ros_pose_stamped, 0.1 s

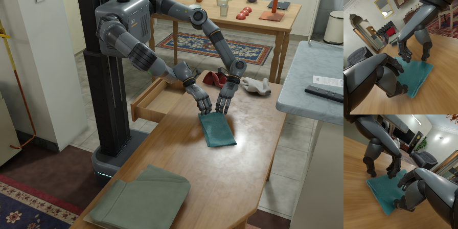R 525 -142 775, 22 -4 -97, 79 -58 21, 36, tips 17 20 123, 26 73 124, 6 73 124, -15 73 121. L 598 -98 773, -11 -20 -97, 1 98 -21, 36, tips 17 -21 123, 26 -73 124, 6 -73 124, -15 -73 121. Base. Camera 884 -1415 1657, -32 76 -57, 93 38 -1
right_pose: {position: {x: 0.5252, y: -0.1417, z: 0.7751}, orientation: {x: 0.884, y: 0.453, z: 0.089, w: 0.070}}
right_gripper: {position: 0.0358}
right_thumb: {thumb_x: 0.0166, thumb_y: 0.0204, thumb_z: 0.1234}
right_index: {index_x: 0.0259, index_y: 0.0727, index_z: 0.1244}
right_middle: {middle_x: 0.0056, middle_y: 0.0727, middle_z: 0.1245}
right_ring: {ring_x: -0.0149, ring_y: 0.0731, ring_z: 0.1208}
left_pose: {position: {x: 0.5979, y: -0.0982, z: 0.7730}, orientation: {x: -0.013, y: -0.993, z: 0.104, w: 0.055}}
left_gripper: {position: 0.0357}
left_thumb: {thumb_x: 0.0167, thumb_y: -0.0208, thumb_z: 0.1231}
left_index: {index_x: 0.0259, index_y: -0.0729, index_z: 0.1243}
left_middle: {middle_x: 0.0056, middle_y: -0.0730, middle_z: 0.1244}
left_ring: {ring_x: -0.0149, ring_y: -0.0729, ring_z: 0.1213}
base: {forward: 0.0000, left: 0.0000, turn_left: 0.000}

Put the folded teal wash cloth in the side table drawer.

right_pose: {position: {x: 0.5254, y: -0.1388, z: 0.7747}, orientation: {x: 0.884, y: 0.453, z: 0.089, w: 0.070}}
right_thumb: {thumb_x: 0.0166, thumb_y: 0.0207, thumb_z: 0.1234}
right_index: {index_x: 0.0254, index_y: 0.0729, index_z: 0.1243}
right_middle: {middle_x: 0.0056, middle_y: 0.0722, middle_z: 0.1245}
right_ring: {ring_x: -0.0154, ring_y: 0.0731, ring_z: 0.1208}
left_pose: {position: {x: 0.5974, y: -0.0950, z: 0.7722}, orientation: {x: -0.012, y: -0.993, z: 0.104, w: 0.055}}
left_gripper: {position: 0.0359}
left_thumb: {thumb_x: 0.0168, thumb_y: -0.0205, thumb_z: 0.1231}
left_index: {index_x: 0.0254, index_y: -0.0730, index_z: 0.1243}
left_middle: {middle_x: 0.0056, middle_y: -0.0731, middle_z: 0.1244}
left_ring: {ring_x: -0.0144, ring_y: -0.0730, ring_z: 0.1212}
base: {forward: 0.0001, left: 0.0000, turn_left: -0.002}
